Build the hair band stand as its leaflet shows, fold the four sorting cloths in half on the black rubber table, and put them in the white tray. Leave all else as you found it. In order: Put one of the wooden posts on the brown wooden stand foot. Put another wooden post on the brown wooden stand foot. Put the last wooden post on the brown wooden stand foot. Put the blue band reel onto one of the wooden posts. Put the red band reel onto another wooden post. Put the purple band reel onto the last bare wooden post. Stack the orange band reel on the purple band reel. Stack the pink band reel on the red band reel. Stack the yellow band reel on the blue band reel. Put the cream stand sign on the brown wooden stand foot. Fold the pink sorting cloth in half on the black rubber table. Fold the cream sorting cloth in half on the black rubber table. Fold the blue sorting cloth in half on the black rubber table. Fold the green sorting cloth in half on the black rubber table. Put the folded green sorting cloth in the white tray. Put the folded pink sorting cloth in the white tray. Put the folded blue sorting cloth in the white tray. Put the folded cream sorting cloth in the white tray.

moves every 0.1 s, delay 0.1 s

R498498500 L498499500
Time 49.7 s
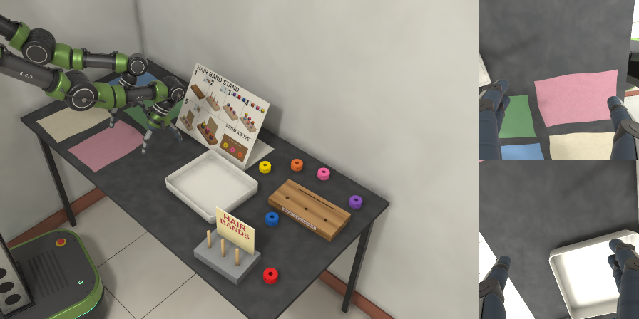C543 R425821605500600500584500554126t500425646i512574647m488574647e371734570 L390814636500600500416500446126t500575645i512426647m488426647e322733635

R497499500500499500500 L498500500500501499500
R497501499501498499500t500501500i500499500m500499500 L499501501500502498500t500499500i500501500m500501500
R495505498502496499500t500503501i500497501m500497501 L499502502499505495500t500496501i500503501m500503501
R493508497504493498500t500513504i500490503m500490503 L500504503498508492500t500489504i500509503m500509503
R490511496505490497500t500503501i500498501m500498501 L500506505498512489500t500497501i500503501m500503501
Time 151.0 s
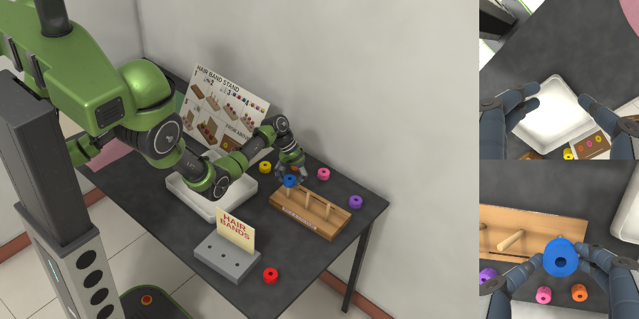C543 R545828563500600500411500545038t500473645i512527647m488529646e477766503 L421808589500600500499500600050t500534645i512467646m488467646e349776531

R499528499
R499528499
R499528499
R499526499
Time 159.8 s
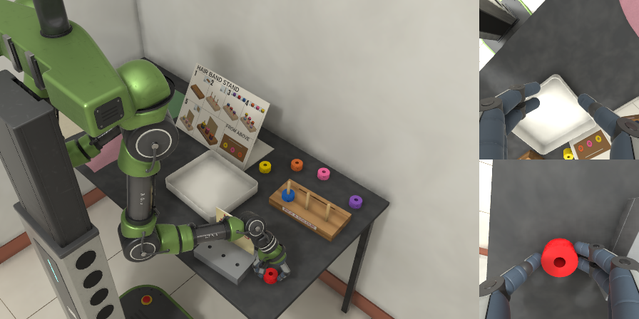C543 R525856481500600500407500537041t500469645i512527647m488529647e431777458 L421808589500600500499500600050t500534645i512467646m488467646e349776531

Rt500512497i500494498m500492498
hold
Ri500492499
Ri500492498m500492498
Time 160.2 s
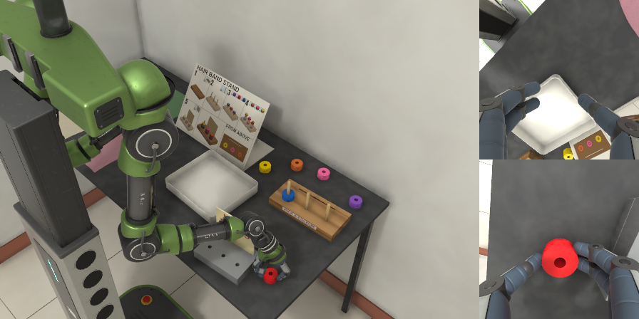C543 R525856481500600500407500537039t500471644i512527646m488528646e431777458 L421808589500600500499500600050t500534645i512467646m488467646e349776531

hold
hold
R500497500
R500493500
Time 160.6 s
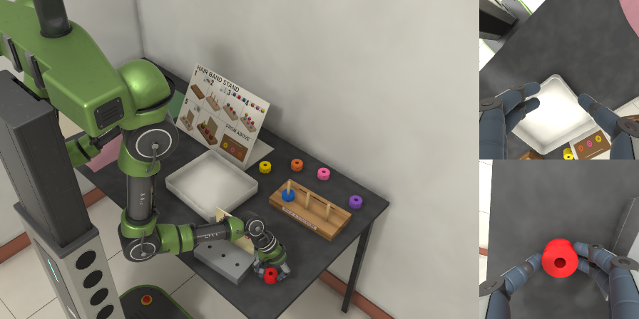C543 R525856481500600500407500537038t500472644i512526646m488528646e431777458 L421808589500600500499500600050t500534645i512467646m488467646e349776531

R501485499
R503478499
R508471502
R513468507
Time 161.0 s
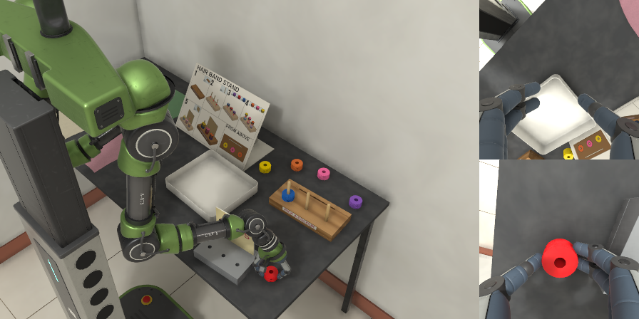C543 R525852481500600500407500537038t500472644i512526646m488528646e430777458 L421808589500600500499500600050t500534645i512467646m488467646e349776531

R523466514
R531466521
R537467525
R539467528
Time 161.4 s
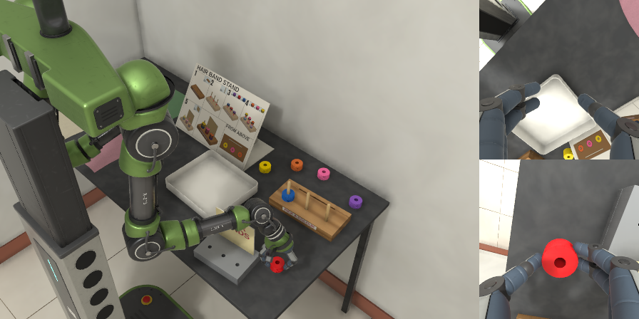C543 R531842485500600500407500537038t500472644i512526646m488528646e435778460 L421808589500600500499500600050t500534645i512467646m488467646e349776531

R537468532
R533470537
R526473544
R521476549501500500500
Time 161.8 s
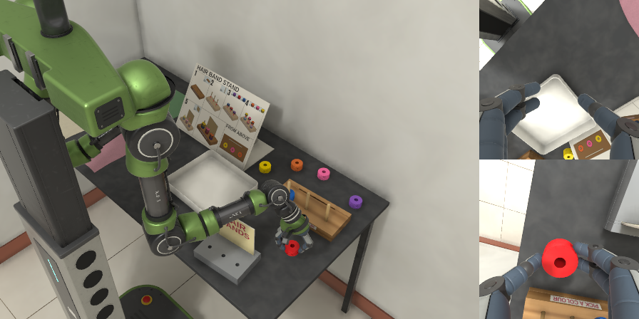C543 R543832494500600499407500537038t500472644i512526646m488528646e448779465 L422808589500600500499500600050t500534645i512467646m488467646e349776531

R517478553
R515479555
R514479555
R514479555
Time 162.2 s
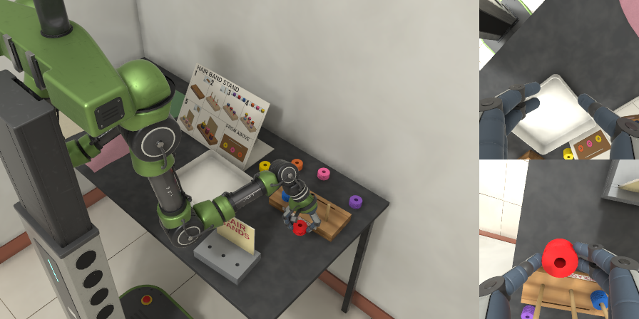C543 R550826510500600500407500537038t500472644i512526646m488528646e460778472 L421808589500600500499500600050t500534645i512467646m488467646e349776531

R513482552
R513485548
R512490544
R511493541
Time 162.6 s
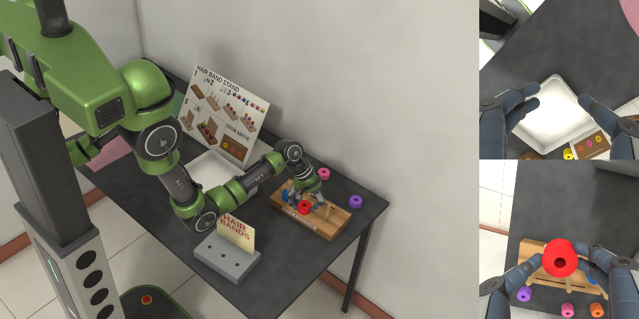C543 R554820527500600500407500537038t500472644i512526646m488528646e470775481 L422808589500600500499500600050t500534645i512467646m488467646e349776531

R510496539
R509498537
R509499534
R508501530
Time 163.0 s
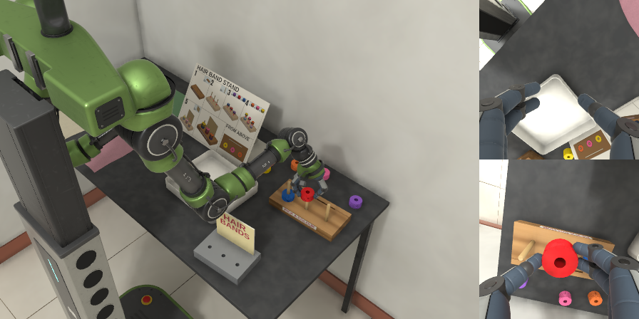C543 R558819540500600500407500537038t500472644i512526646m488528646e477771490 L421808589500600500499500600050t500534645i512467646m488467646e349776531

R506505524
R504508517
R502511510
R501511505
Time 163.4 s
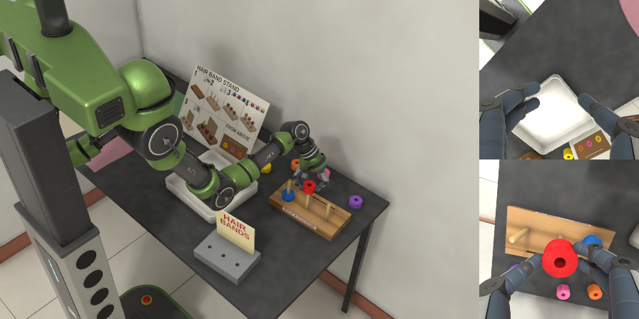C543 R560820548500600500407500537038t500472644i512526646m488528646e481767496 L421808589500600500499500600050t500534645i512467646m488467646e349776531

R499510501
R499507500
R499504499
hold
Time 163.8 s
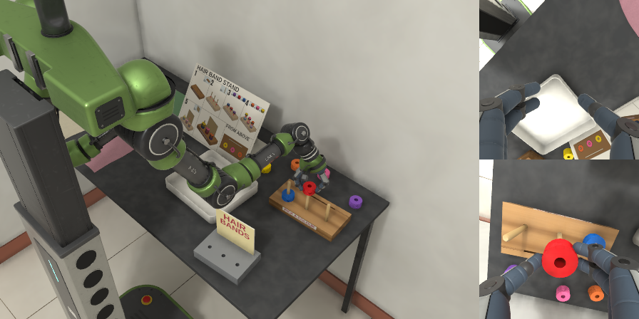C543 R561824549500600500407500537038t500472644i512526646m488528646e481766497 L421808589500600500499500600050t500534645i512467646m488467646e349776531

hold
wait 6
R499500499
R499501499
R499504499
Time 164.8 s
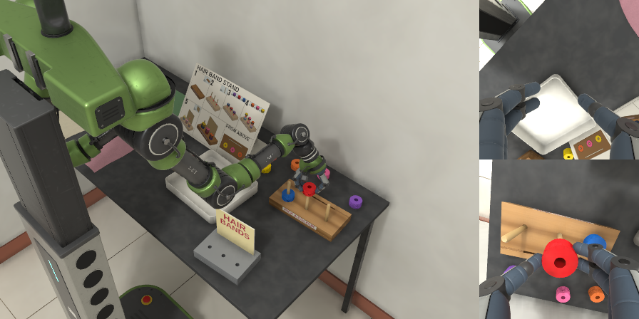C543 R561824549500600500407500537038t500472644i512526646m488528646e481767496 L421808589500600500499500600050t500534645i512467646m488467646e349776531

R499508499
R499513499
R499519499499500500500
R499524499
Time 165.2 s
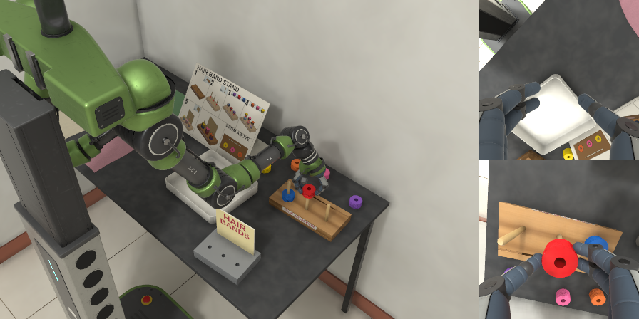C543 R561827549500600500407500537038t500472644i512526646m488528646e481767496 L421808589500600500499500600050t500534645i512467646m488467646e349776531

R499529500
R499532500
R499532500
R499531499
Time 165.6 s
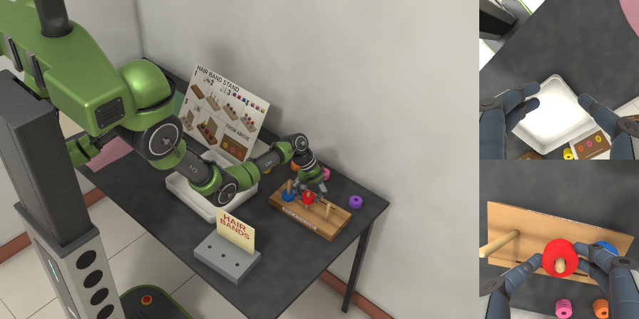C543 R561837549500600499407500537038t500472644i512526646m488528646e482766497 L421808589500600500499500600050t500534645i512467646m488467646e349776531

R499527499
R499521499
R500514499
R500508500
